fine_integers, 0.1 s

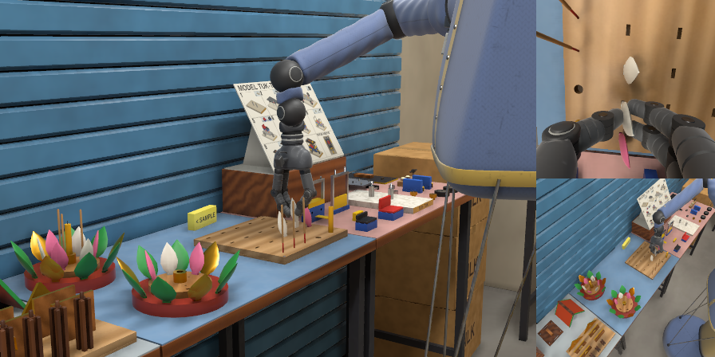R 505 -491 63, -4 3 -100, 90 -43 -4, 1, tips 0 -13 176, 15 11 178, -15 11 178. Base. Camera 274 1370 503, 16 -97 -19, -99 -16 -1
50464,-49086,6303,-26219,-16549,242,126,0,-1281,17615,1517,1087,17792,-1517,1102,17760,0,0,0

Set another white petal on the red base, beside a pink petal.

50848,-47360,8755,-25144,-18273,333,0,0,6,17001,1517,45,17358,-1517,168,17318,-1,6,-1
